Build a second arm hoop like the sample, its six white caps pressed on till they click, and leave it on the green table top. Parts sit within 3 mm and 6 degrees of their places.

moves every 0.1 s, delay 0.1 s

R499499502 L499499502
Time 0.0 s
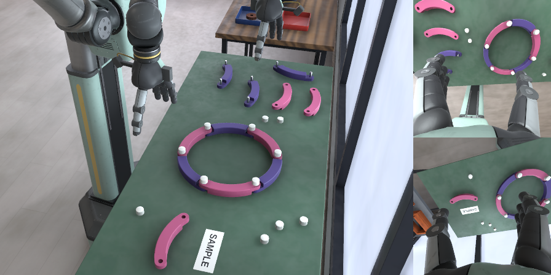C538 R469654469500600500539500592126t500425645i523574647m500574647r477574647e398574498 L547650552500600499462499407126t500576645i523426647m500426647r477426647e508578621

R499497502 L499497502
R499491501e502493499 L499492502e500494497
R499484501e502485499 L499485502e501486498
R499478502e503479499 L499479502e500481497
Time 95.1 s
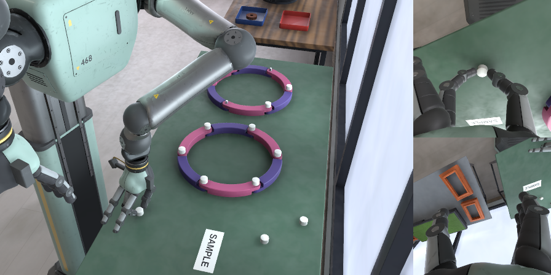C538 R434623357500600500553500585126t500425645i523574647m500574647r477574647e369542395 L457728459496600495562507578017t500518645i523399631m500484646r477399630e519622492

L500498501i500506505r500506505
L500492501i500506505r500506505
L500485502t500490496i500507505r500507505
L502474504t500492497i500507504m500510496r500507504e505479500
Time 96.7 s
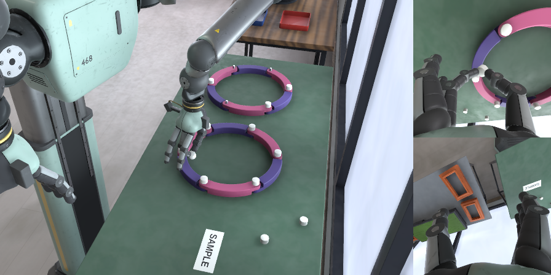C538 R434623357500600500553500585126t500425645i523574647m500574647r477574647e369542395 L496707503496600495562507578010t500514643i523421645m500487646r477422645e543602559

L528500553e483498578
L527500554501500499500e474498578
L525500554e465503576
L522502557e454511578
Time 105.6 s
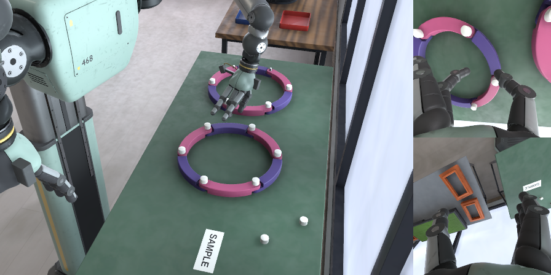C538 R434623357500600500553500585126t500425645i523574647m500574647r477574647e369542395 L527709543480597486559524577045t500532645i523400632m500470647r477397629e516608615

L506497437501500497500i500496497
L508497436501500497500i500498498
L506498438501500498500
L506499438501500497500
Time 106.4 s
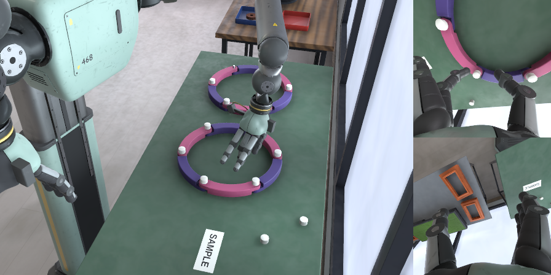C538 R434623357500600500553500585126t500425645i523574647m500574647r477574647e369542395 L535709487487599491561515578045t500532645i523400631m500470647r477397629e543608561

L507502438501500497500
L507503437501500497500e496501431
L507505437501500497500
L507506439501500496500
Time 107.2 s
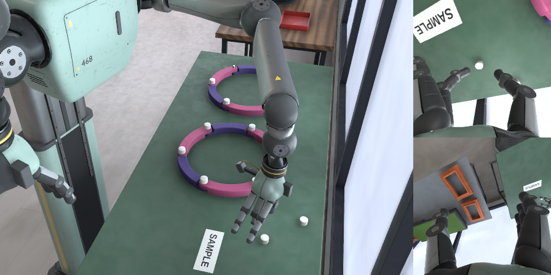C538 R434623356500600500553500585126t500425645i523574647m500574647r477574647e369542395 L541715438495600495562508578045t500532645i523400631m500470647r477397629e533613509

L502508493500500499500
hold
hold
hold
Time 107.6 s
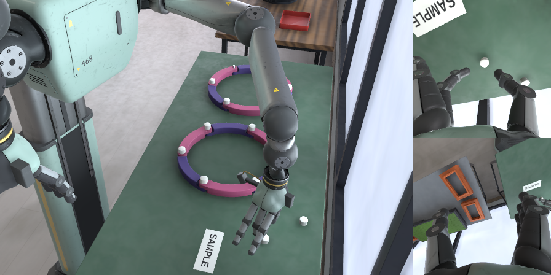C538 R434623357500600500553500585126t500425645i523574647m500574647r477574647e369542395 L542717436495600495562507578045t500532645i523400631m500470647r477397629e531614505

hold
hold
hold
L500499503
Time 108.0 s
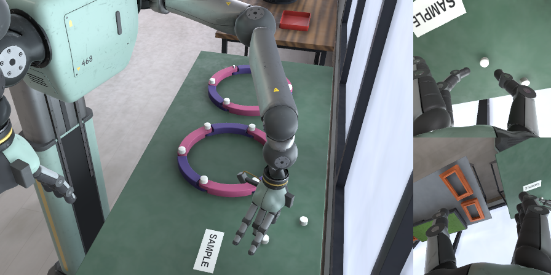C538 R434623357500600500553500585126t500425645i523574647m500574647r477574647e369542395 L542717436496600495562507578045t500532645i523400631m500470647r477397629e531614505

hold
hold
hold
hold
L499510501t500497500i500498498m500504500
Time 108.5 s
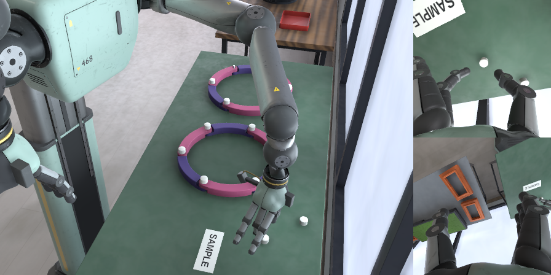C538 R434623357500600500553500585126t500425645i523574647m500574647r477574647e369542395 L542717436496600495562507578045t500532645i523400631m500470647r477397629e531614506

L499520501t500493500m500507500
L499523502t500490500m500510500
L500518502t500488500m500512500
L499512502t500488500m500512500
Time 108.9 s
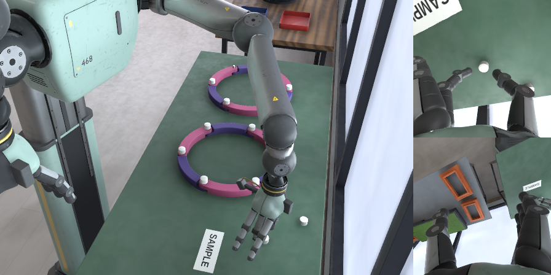C538 R434623357500600500553500585126t500425645i523574647m500574647r477574647e369542395 L542725436495600495562507578032t500526645i523400632m500477647r477397629e529620504

L500504501t500494500m500502499
Lt500496499i500498498m500507498r500501501
L499500502t500493497i500501501m500513495r500504503
Lt500490496i500504503m500519493r500507506
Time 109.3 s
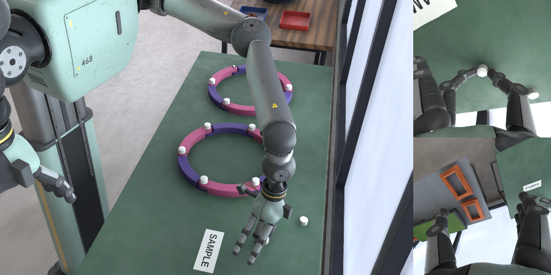C538 R434623357500600500553500585126t500425645i523574647m500574647r477574647e369542395 L542728436496600495562507578018t500519645i523401632m500483646r477398630e529621504

L500498501i500506505r500507506
L500492501t500490496i500507505r500506505
L499484502i500507505r500506505
L500472505t500489496r500506504
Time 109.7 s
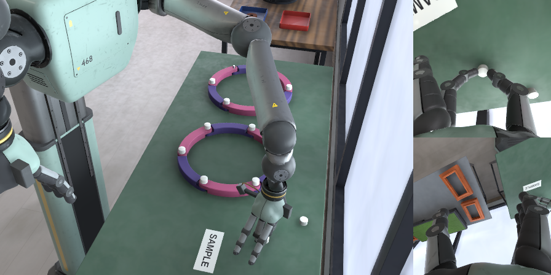C538 R434623357500600500553500585126t500425645i523574647m500574647r477574647e369542395 L542726436496600495562507578015t500518644i523407637m500485646r477405636e530619505

L501465511i500506504r500505503e511476512
L503469523
L504478537r500505503
L507487550i500502501r500506504
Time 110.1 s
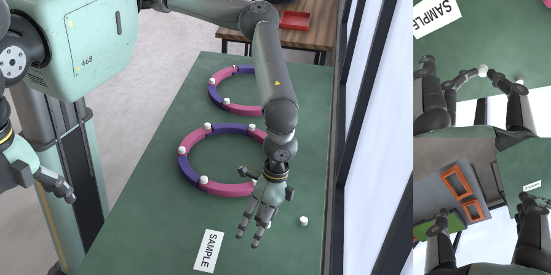C538 R434623356500600500553500585126t500425645i523574647m500574647r477574647e369542395 L542713443496600495562507578015t500518644i523413641m500485646r477411640e537610516

L509492560
L508495565
L508495566i500502501r500501500e511490558
L508495565e506489557
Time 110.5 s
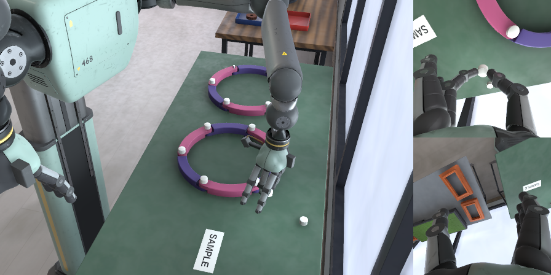C538 R434623357500600500553500585126t500425645i523574647m500574647r477574647e369542395 L546710469496600494562507578015t500518644i523415642m500485646r477416643e544607543

L508496564e500494558
L509497565501500500500i500502501r500502501
L509497565
L509497565
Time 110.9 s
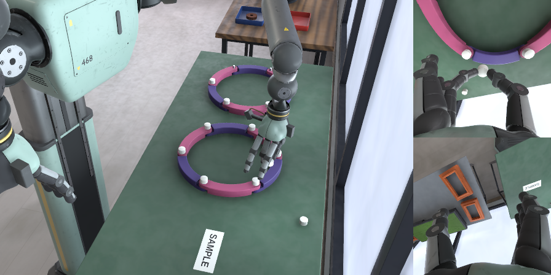C538 R434623357500600500553500585126t500425645i523574647m500574647r477574647e369542395 L550708497496600495562507578015t500518644i523417643m500485646r477417643e542604570

L509498565i500502501r500502501
L508498565
Re503500499 L508498565e476498548
L508499564e474497546
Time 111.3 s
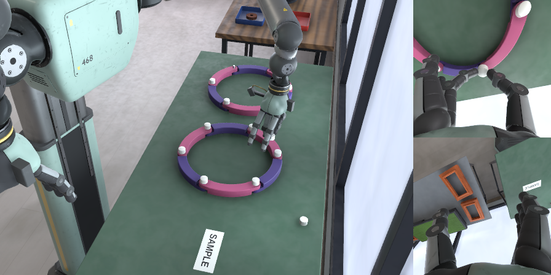C538 R434623357500600500553500585126t500425645i523574647m500574647r477574647e369542395 L553707526495600495562507578015t500518644i523418644m500485646r477419644e532604594

L509499564
L509500564
L509500564
L508500565
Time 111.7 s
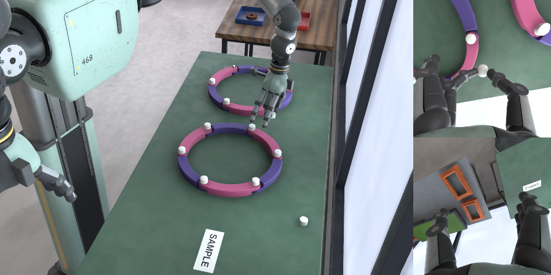C538 R434623357500600500553500585126t500425645i523574647m500574647r477574647e369542395 L557707554495600495562507578015t500518644i523419644m500485646r477420644e518606612

L508501563501500499500
L508502565
L509502564
L509502565
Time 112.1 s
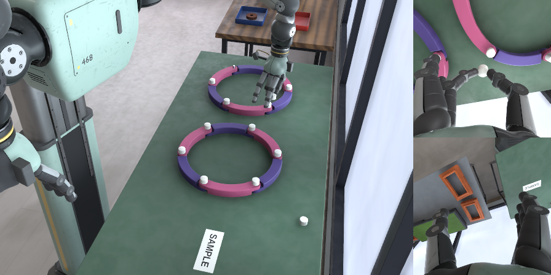C538 R434623357500600500553500585126t500425645i523574647m500574647r477574647e369542395 L561708583496600495562507578015t500518644i523419644m500485646r477420644e506608622

L508502563501500500500
L508503564e492503504
L508504565e497504502
L509504564
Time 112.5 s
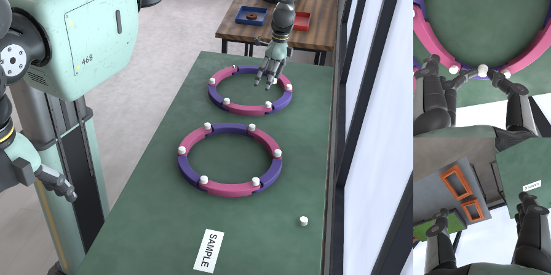C538 R434623357500600500553500585126t500425645i523574647m500574647r477574647e369543395 L564710611495600496562507578015t500518644i523419644m500485646r477420644e502609625

L508504562
L507504557
L506505548
L504507533
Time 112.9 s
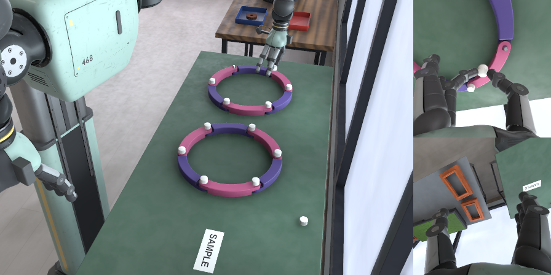C538 R434623357500600500553500585126t500425645i523574647m500574647r477574647e369543395 L568712638495600495562506578015t500518644i523419644m500485646r477420644e508609621

L502508521
L500505510
hold
hold
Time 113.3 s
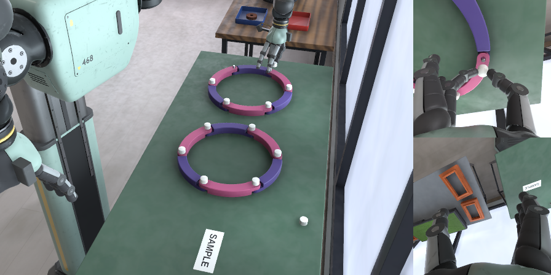C538 R435623357500600500553500585126t500425645i523574647m500574647r477574647e369543395 L569715646496600496562506578015t500518644i523419644m500485646r477420644e512610618

hold
hold
hold
L499499498
L498499497
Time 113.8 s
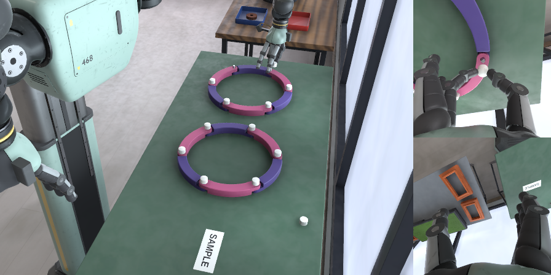C538 R434623357500600500553500585126t500425645i523574647m500574647r477574647e369543395 L569715646496600496562505578015t500518644i523419644m500485646r477420644e511610618

hold
L498499500500499500500
hold
hold
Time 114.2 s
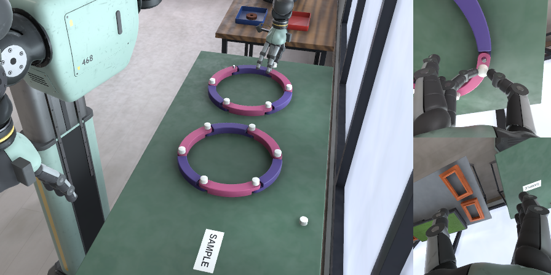C538 R434623357500600500553500585126t500425645i523574647m500574647r477574647e369543395 L569715645496600496561506579015t500518644i523419644m500485646r477420644e511610618

L496500502500500499500
L493502504500500498500
L492503505
L494504503
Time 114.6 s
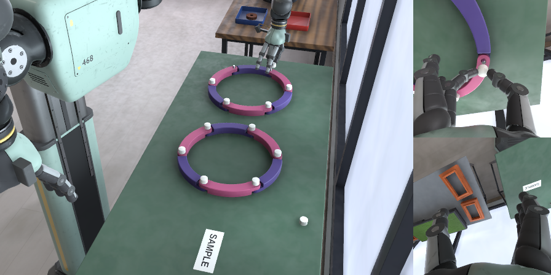C538 R435623357500600500553500585126t500425645i523574647m500574647r477574647e369543395 L567716647497600496561505579015t500518644i523419644m500485646r477420644e509610620

L496506502500500499500
L498506500
L499505500i500501500m500515495r500501500
L499503500
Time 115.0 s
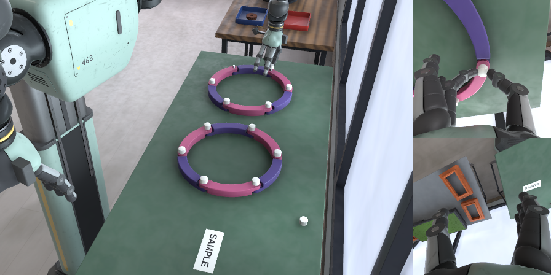C538 R434623357500600500553500585126t500425645i523574647m500574647r477574647e369543395 L566719647498600496561504579015t500518644i523419644m500485646r477420644e509610620

L498501500
Li500503501m500516494r500502501
hold
hold
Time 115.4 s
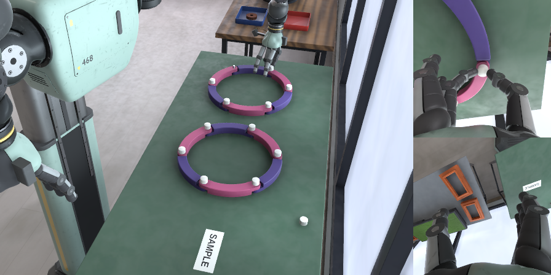C538 R434623357500600500553500585126t500425645i523574647m500574647r477574647e369543395 L566719648498600496562504579015t500518644i523421644m500485647r477421645e509610620

L500501498t500487495i500499500m500520491r500499500
L500503497t500478490i500498499m500532482r500498499
L499507497t500474487m500538477
L499510498t500473486i500501500
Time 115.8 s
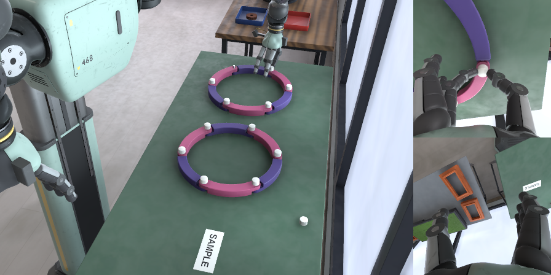C538 R434623357500600500553500585126t500425645i523574647m500574647r477574647e369542395 L566720647498600497561504579014t500517644i523421644m500486646r477421645e509611620

L499512498t500474487m500538476r500501500
L499513498
Lm500538477
hold
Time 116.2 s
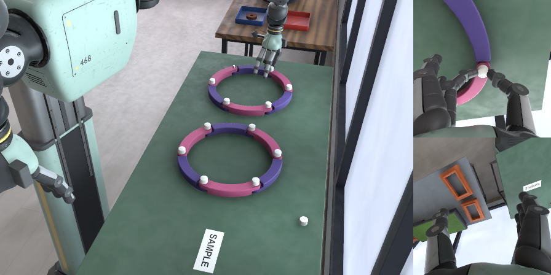C538 R434623356500600500553500585126t500425645i523574647m500574647r477574647e370543395 L566721647499600497561503579014t500518643i523422645m500486645r477422645e510611619

hold
L499508499t500486495m500521491
L499505499t500501500m500501500
L500503499m500500501
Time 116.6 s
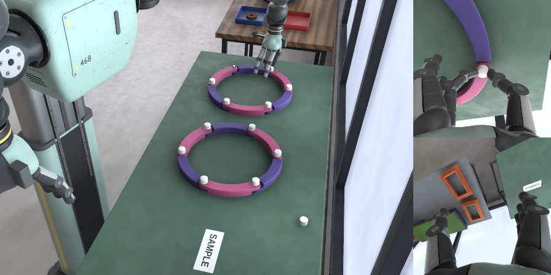C538 R434623357500600500553500585126t500425645i523574647m500574647r477574647e370543395 L566721647499600497561503579015t500518643i523422645m500486645r477422645e510611619

L500500499t500501500m500499500
L499498500
L499497500t500501500
L499494499t500505500i500498499m500497499r500498499
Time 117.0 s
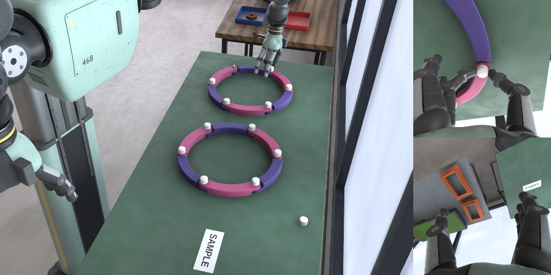C538 R435623357500600500553500585126t500425645i523574647m500574647r477574647e369543395 L567721647498600496562504579019t500520644i523422645m500483646r477422645e509611620

L499490499t500511501i500488494m500489500r500488494
L498485496t500514501i500483491m500485501r500486492
L498483490t500510501i500486492m500488501r500486492
L499482477t500505501i500487491r500487491
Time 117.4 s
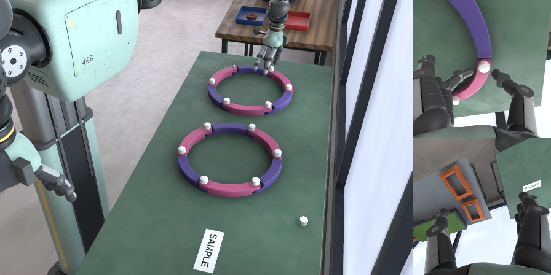C538 R434623357500600500553500585126t500425645i523574647m500574647r477574647e369543395 L567716645498600496561504579042t500531645i523407637m500471646r477410638e506609622

L499483463500499500500r500489492
L499486450500498500500i500493494r500492493
L499491441500497501500i500496496
L499494437
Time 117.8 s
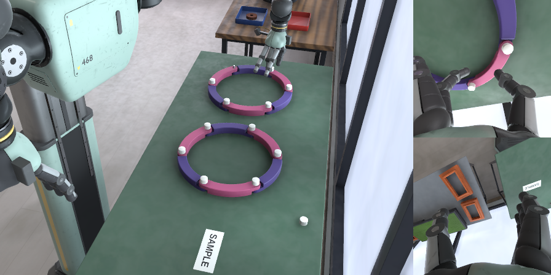C538 R434623357500600500553500585126t500425645i523574647m500574647r477574647e369543395 L567710624498600497559504581046t500532645i523400632m500469646r477399631e502608625

L499495435499498500500i500496496
L499495435499497500500i500498498r500499499
L499495435
L499495436500498501500
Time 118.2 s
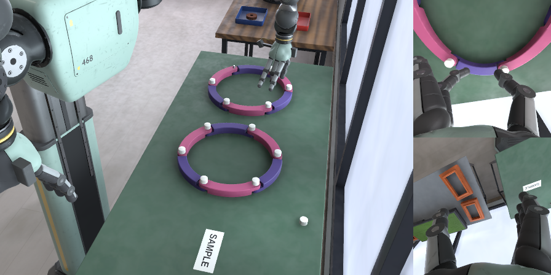C538 R434623357500600500553500585126t500425645i523574647m500574647r477574647e369543395 L568709595498600496557504582046t500532645i523402633m500469646r477398629e507608622

L498496437499497501500
L499497436499497500500i500498498
L499498436
L499498437499498500500e531498471
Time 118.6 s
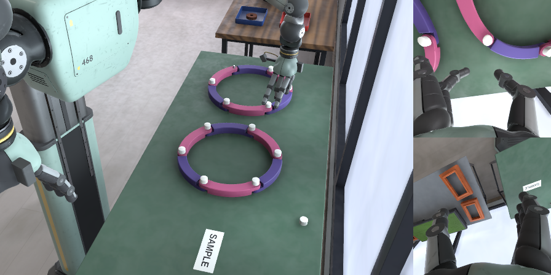C538 R434623357500600500553500585126t500425645i523574647m500574647r477574647e369543395 L568708567497600496553505584046t500532645i523404635m500469646r477398629e518608613

L499498437499497500500
L499498436499497500500
L499500437500498501500
L500499436500498500500
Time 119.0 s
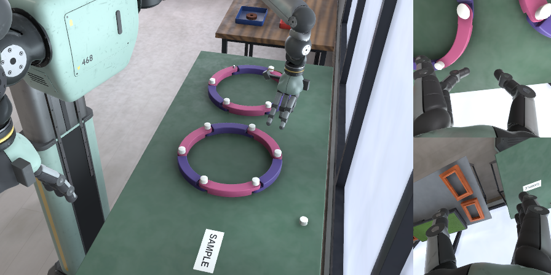C538 R434623357500600500553500585126t500425645i523574647m500574647r477574647e369542395 L568708539497600495550505586046t500532645i523404635m500469646r477398629e531608596

L499500437499498500500
L499501437499498500500e522501449
L499501437499497500500
L499501437499497500500
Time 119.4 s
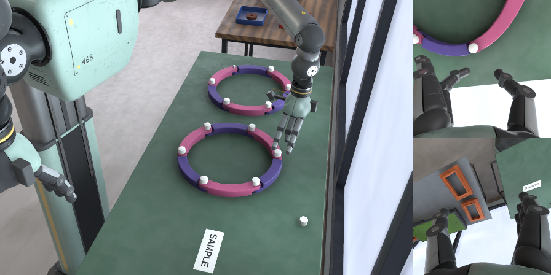C538 R434623357500600500553500585126t500425645i523574647m500574647r477574647e369542395 L569708510497600495546506588046t500532645i523404635m500469646r477398629e540609575

L499503437
L500503437500498500500
L499503436500497500500
L499503438499497500500
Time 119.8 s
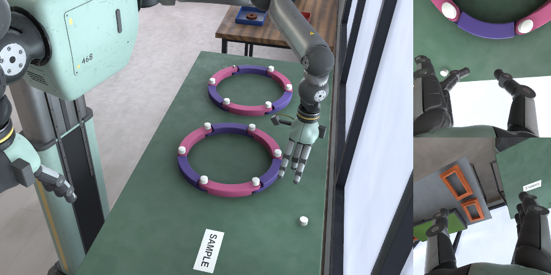C538 R434623357500600500553500585126t500425645i523574647m500574647r477574647e369542395 L569710482497600495543506590046t500532645i523404635m500469646r477398629e543612548

L499504438
L499508444499498499500
L499511453
L500512468500499500500
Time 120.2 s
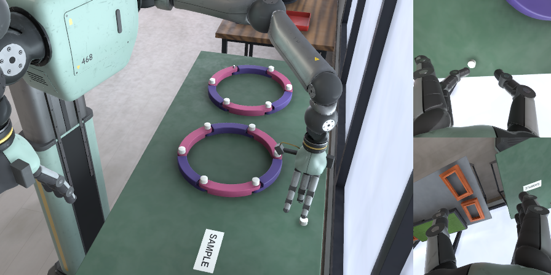C538 R434623356500600500553500585126t500425645i523574647m500574647r477574647e369542395 L569714457497600494540507591046t500532645i523404635m500469646r477398629e538616522

L500511481499499500500
L500507493
L500502500
hold
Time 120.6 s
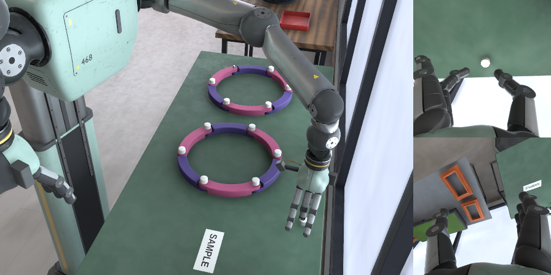C538 R434623357500600500553500585126t500425645i523574647m500574647r477574647e368542395 L569717451497600494540507592046t500532645i523404635m500469646r477398629e535619514

hold
hold
hold
L499499503
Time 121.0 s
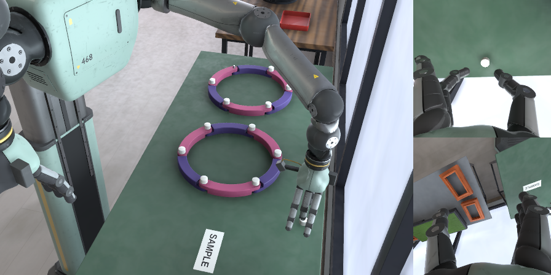C538 R434623357500600500553500585126t500425645i523574647m500574647r477574647e369542395 L569717451497600493540507591046t500532645i523404635m500469646r477398629e535619514

L500499504
hold
hold
hold
